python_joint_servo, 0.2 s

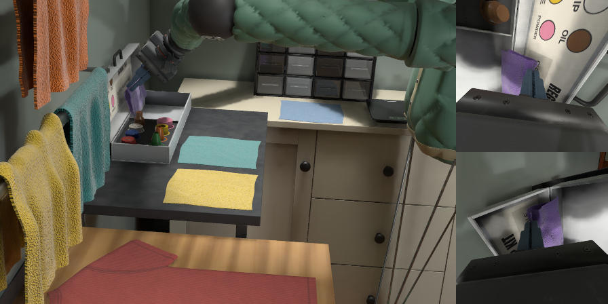R joints 97 59 -112 105 46 -46 -23, 899 -381 120, 70 1 -71, -71 -1 -70, 2. L joints 94 1 -109 82 49 -70 7, 895 -241 120, 70 1 -71, 71 1 70, 2. Torso joints 682. Base. Camera 476 1702 708, 7 -93 -37, -100 -9 4
right.servo_j([1.684, 1.034, -1.955, 1.825, 0.802, -0.806, -0.403])
right.gripper.move(0.002)
left.servo_j([1.649, 0.025, -1.911, 1.440, 0.856, -1.220, 0.120])
left.gripper.move(0.002)
torso.move(0.682)
base.move(0.000, 0.000, 0.000)

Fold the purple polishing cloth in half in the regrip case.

right.servo_j([1.674, 1.032, -1.954, 1.822, 0.783, -0.802, -0.394])
right.gripper.move(0.003)
left.servo_j([1.641, 0.024, -1.915, 1.435, 0.847, -1.218, 0.123])
left.gripper.move(0.003)
